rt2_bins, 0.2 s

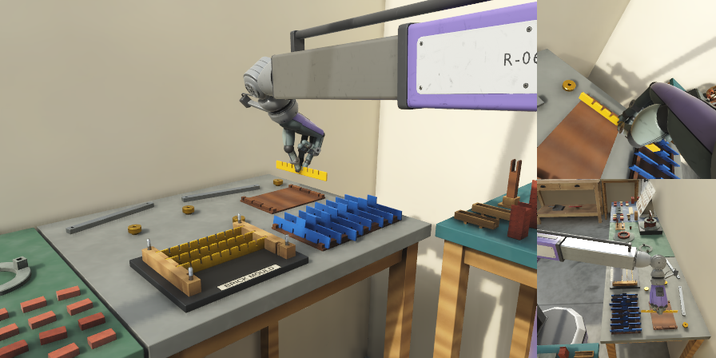R 864 -140 79, 0 0 -100, 14 -99 0, 0, tips 15 42 121, 22 54 121, 7 53 122, -8 28 65, -17 31 56. Base. Camera 21 438 337, 83 -49 -27, -51 -86 -1

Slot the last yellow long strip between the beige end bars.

0 126 128 130 128 128 128 255 127 127 129 128 128 128 128 128 128 128 128 127 128 128 128 100 127 128
